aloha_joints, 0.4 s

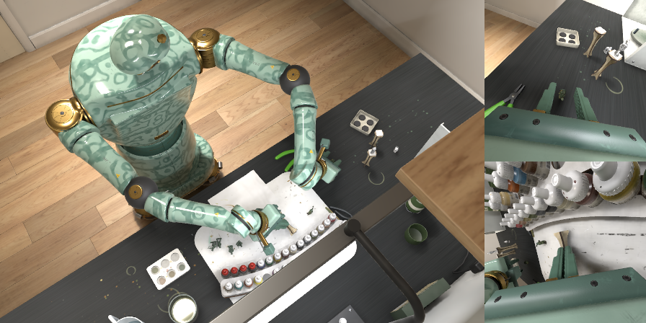R joints 101 -7 -72 38 -107 68 18, 724 135 779, 18 64 -75, 7 -77 -64, 2. L joints 118 31 -112 70 127 -148 15, 643 397 798, -15 77 -62, 98 19 -1, 36. Torso joints 109. Camera 980 -180 1950, -39 25 -89, 57 82 -1
[2.058, 0.543, -1.960, 1.229, 2.216, -2.584, 0.270, 0.33, 1.761, -0.130, -1.263, 0.657, -1.861, 1.184, 0.311, 0.02, 0.109]

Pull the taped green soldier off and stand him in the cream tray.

[2.022, 0.560, -1.926, 1.233, 2.168, -2.548, 0.246, 0.30, 1.761, -0.130, -1.263, 0.656, -1.861, 1.184, 0.311, 0.00, 0.109]
